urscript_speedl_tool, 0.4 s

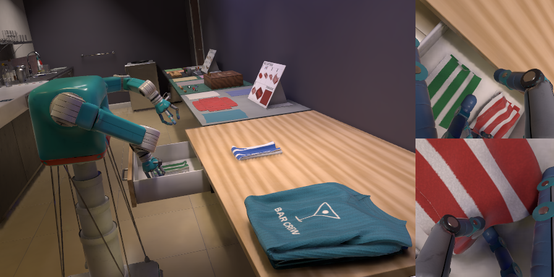R -307 688 1665, 33 94 3, -94 33 -6, 0, tips 0 -9 121, 82 0 119, 0 5 120, -75 0 122. L -224 449 1896, 53 85 8, 83 -53 15, 33, tips 0 23 123, 93 0 112, 0 -23 123, -91 0 113. Base. Camera 1357, -3 29 96, 99 11 0

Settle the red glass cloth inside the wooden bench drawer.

speedl(in_tool([0.005, 0.016, -0.012, -0.21, -0.04, -0.11]), a=5) # right
rq_move(255) # right
set_thumb([0.000, 0.000, 0.000]) # right
set_index([0.000, 0.000, 0.000]) # right
set_middle([0.000, 0.000, 0.000]) # right
set_ring([0.000, 0.000, 0.000]) # right
speedl(in_tool([0.000, 0.000, 0.000, 0.00, 0.00, 0.00]), a=5) # left
rq_move(187) # left
set_thumb([0.000, 0.000, 0.000]) # left
set_index([0.000, 0.000, 0.000]) # left
set_middle([0.000, 0.000, 0.000]) # left
set_ring([0.000, 0.000, 0.000]) # left
set_base([0.000, 0.000, 0.000])
